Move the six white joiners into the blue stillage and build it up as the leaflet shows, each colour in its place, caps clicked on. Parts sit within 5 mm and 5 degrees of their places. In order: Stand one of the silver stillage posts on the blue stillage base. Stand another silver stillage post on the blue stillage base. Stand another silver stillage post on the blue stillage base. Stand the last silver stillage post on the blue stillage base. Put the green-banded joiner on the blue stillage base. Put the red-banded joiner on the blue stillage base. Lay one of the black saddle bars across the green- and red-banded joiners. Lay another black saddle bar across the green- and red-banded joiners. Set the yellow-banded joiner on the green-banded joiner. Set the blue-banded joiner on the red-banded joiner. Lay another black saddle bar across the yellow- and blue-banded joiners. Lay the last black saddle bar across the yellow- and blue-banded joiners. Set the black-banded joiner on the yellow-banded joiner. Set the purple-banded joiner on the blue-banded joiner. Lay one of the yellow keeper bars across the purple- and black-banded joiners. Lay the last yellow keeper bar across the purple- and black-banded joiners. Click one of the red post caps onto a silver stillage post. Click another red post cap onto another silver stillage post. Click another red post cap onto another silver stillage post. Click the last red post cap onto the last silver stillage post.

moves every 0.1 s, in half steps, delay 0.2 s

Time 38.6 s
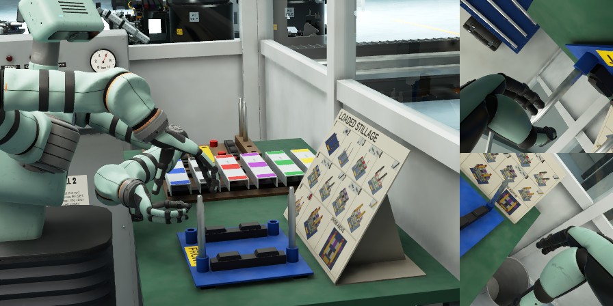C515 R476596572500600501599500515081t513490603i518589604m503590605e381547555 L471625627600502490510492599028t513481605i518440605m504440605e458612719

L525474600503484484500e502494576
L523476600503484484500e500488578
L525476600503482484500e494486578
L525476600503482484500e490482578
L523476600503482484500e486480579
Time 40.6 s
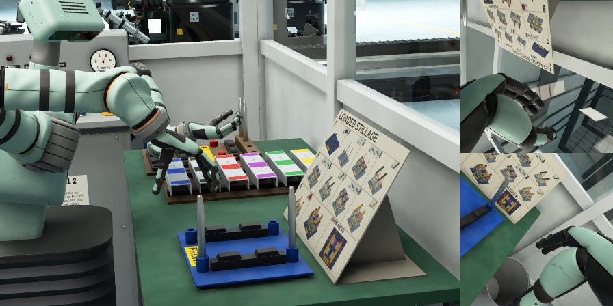C515 R476596573500600501599500515081t513490603i518589604m503590605e381547555 L499599737575449542447490584028t513481604i518440605m504440605e428583796

L523478598503484486500e467484516
L521482600501484488500e471490512
L519488600499482492500e477494508
L515498599494482496500
L509508599492482499500
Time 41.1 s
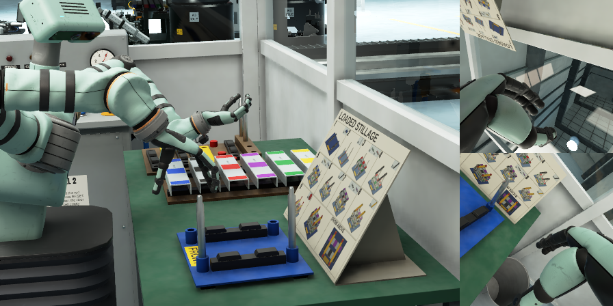C515 R476596573500600500599500515081t513490603i518589604m503590605e381548555 L506594768560439552433496574028t513481604i518440605m504440605e416577802

L505516599488482505500
L501524596483482509500
L497534592479480513500e488498503
L493540590477482516500e492496501
L492544588477482518500
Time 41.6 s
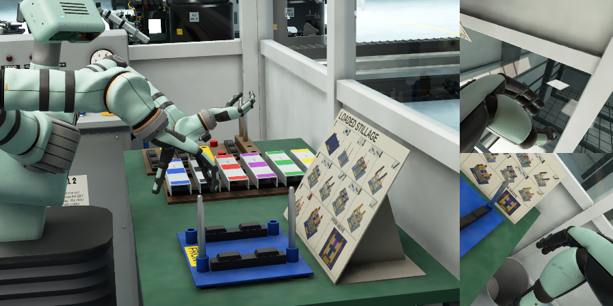C515 R476596573500600500599500515081t513490603i518589604m503590605e381548555 L507599794553447566422500563028t513481604i518440605m504440605e411578804

L492548586475482518500
L492544586475482518500
L492544588475482518500
L492546588475482518500
L492546586475482518500
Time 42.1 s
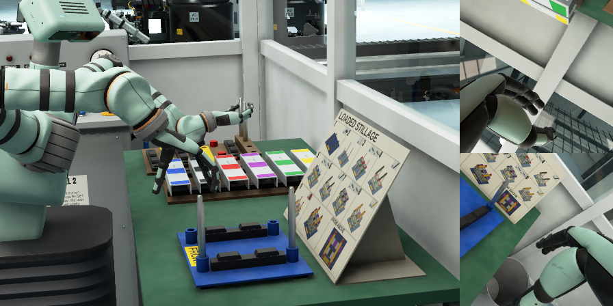C515 R476596573500600500599500515081t513490603i518589604m503590605e381548555 L505614821546475585412499547028t513481604i518440605m504440605e407577805

L492542580477484518500e506498498
L493538574477486516500e512498497
L495532564481488515500
L496526550485490511500
L496514526490494505500
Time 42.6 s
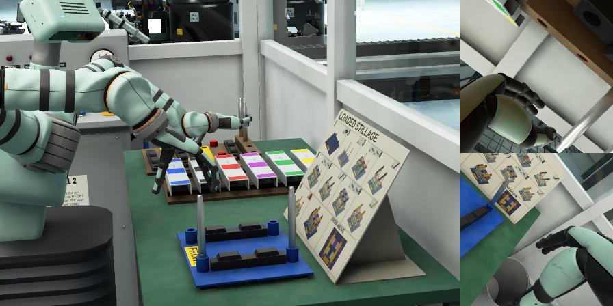C515 R476596573500600500599500515081t513490603i518589604m503590605e381548555 L503627844535500594406494535028t513481604i518440605m504440605e408578804

L497500508
L498496500
hold
hold
hold
L500496498
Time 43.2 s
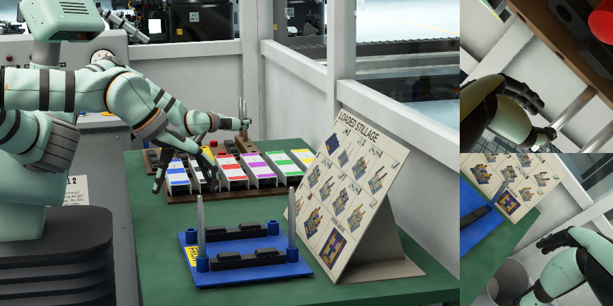C515 R476596573500600500599500515081t513490603i518589604m503590605e381548555 L503629848532505594406493533028t513481604i518440605m504440605e409578804

L498496496
L498496496
hold
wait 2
Le496510502
Le488522505
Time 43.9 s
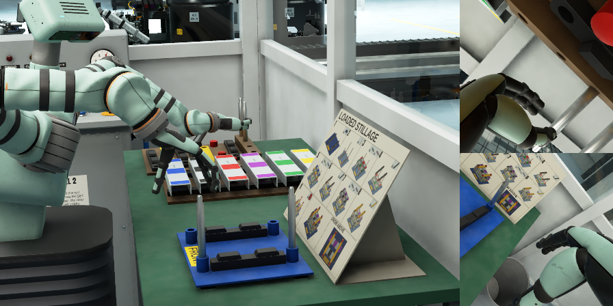C515 R476596573500600500599500515081t513490603i518589604m503590605e381548555 L503629847532505594406493533028t513481604i518440605m504440605e409578804

Le479530507
Le481536507
Le484532505
Le486532503
L500496498502500500500e484538503
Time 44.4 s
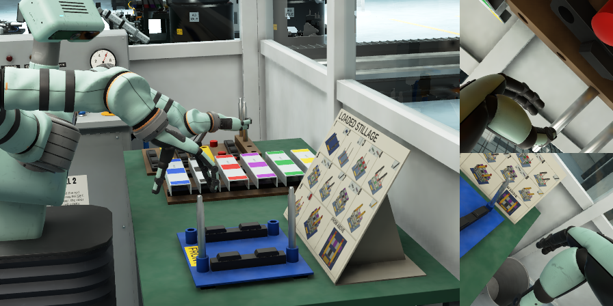C515 R476596573499600500599500515081t513490603i518589604m503590605e381548555 L503629847532506595406493533028t513481604i518440605m504440605e404586806

Le484540501
Le484542499
Le484544499
Le486544497
L498496500
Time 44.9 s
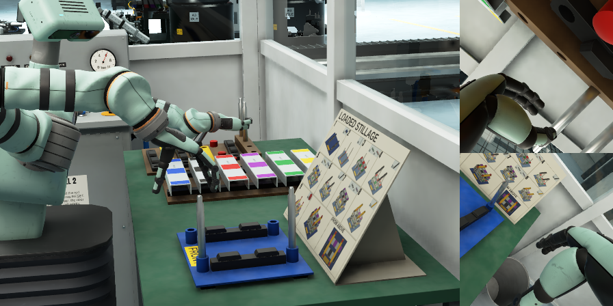C515 R476596573499600500599500515081t513490603i518589604m503590605e381547555 L503629847532505595406493532028t513481604i518440605m504440605e399596806

hold
hold
hold
L509496519
L517496537
L517498539
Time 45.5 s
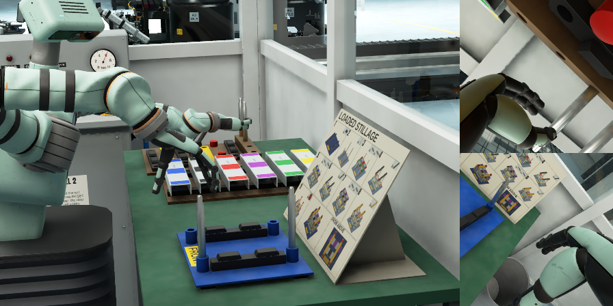C515 R476596573499600500599500515081t513490603i518589604m503590605e381547555 L503629847532505595406493532028t513481604i518440605m504440605e398599806

L511496535
L505496520
hold
hold
hold
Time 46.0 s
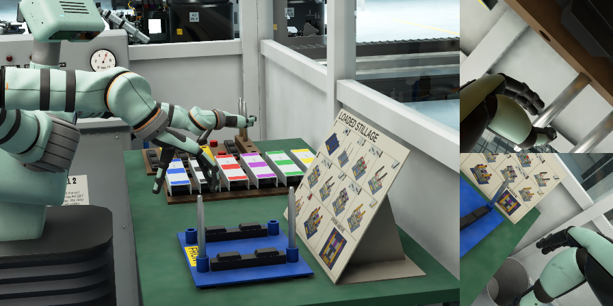C515 R476596573499600500599500515081t513490603i518589604m503590605e381548555 L507629856532505595406493532028t513481604i518440605m504440605e403602804

Lt500497500i499501500m500503500
L500496500t500495500i499504500m500505500
Lt500495500m500505500
Lt500495500i500504500m500505500
Lt500496500i500504500m500505500
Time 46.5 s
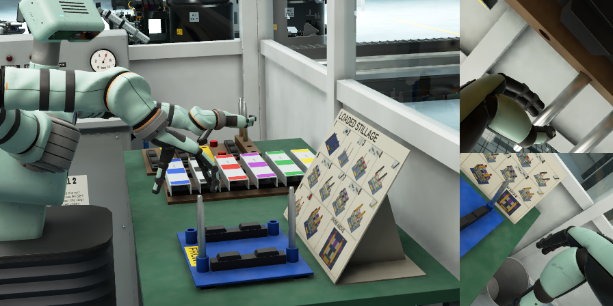C515 R476596573499600500599500515081t513490603i518589604m503590605e381548555 L507629856532505595406493532022t513478604i517443605m504443605e403602804

Lt500496500i500504500m500505500
Lt500496500i500504500m500506500
Lt500501500i500504500m500501499
Li500504500m500500499
Lt500496499i501500500m500503499
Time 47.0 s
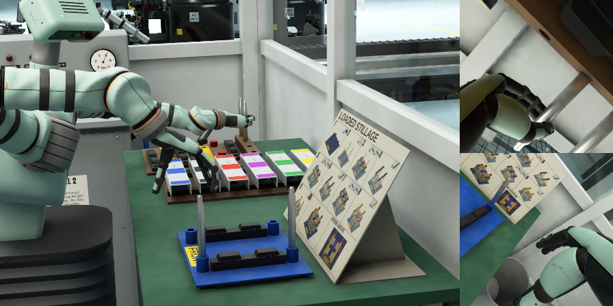C515 R476596573500600500599500515081t513490603i518589604m503590605e381548555 L507629856532505595406493532013t513475605i517448605m504449606e404602804

Lt500490498i500502499m500504499
Lt501489497i500503499m500504499
L498492500
L498470500i500504499m500505499
L498444498t500492498m500505498
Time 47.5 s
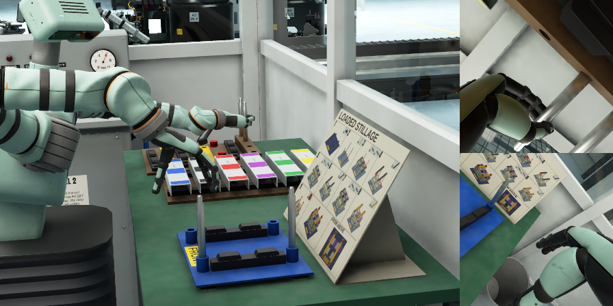C515 R476596573499600500599500515081t513490603i518589604m503590605e381548555 L507629857532505595406493532011t513473604i518448605m504450606e403601804

L498432496
L497432488500502500500
L499442456500508500500
L500458424500514500500
L501468406500518500500
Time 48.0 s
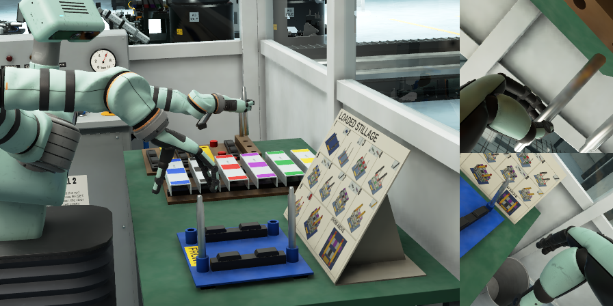C515 R476596573500600500599500515081t513490603i518589604m503590605e381547555 L507615854533505594406493534011t513473605i518449605m503450606e402593806

L501474398500520500500
L502478394500520498500
L502480394500520498500
L502480394500520500500
L504480394500520500500
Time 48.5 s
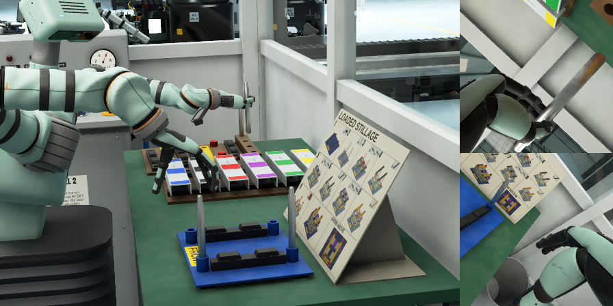C515 R476596573499600500599500515081t513490603i518589604m503590605e381547555 L509608827549505587413493549011t513473605i518449605m503450606e396585807

L504484392500520500500e512500499
L502488392500520498500e518504497
L502492394500520498500
L502494394500520500500
L502500394500520500500
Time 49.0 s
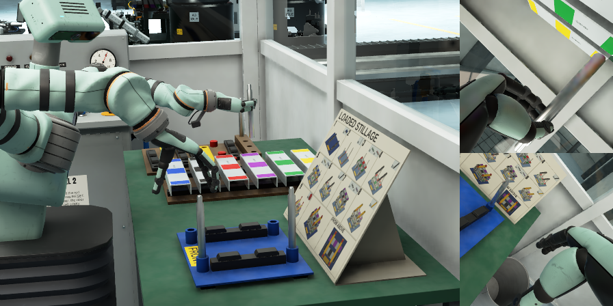C515 R476596573500600500599500515081t513490603i518589604m503590605e381548555 L510605797564505577424493564011t513473605i518449605m503450606e398584807

L504502394500520500500
L504504396500520500500
L502506396500520500500
L502508394500520498500e547534483
L502508396500520498500
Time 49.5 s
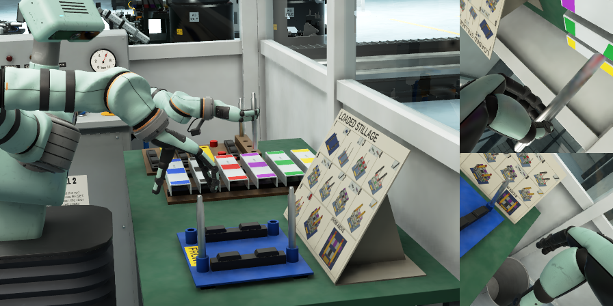C515 R476596573499600500599500515081t513490603i518589604m503590605e381547555 L512606764578505562438493578011t513473605i518449605m503450606e409594804

L502508396500520500500
L504508396498520500500
L504508396498520500500
L502508396500520500500
L502508396500522500500e553526456
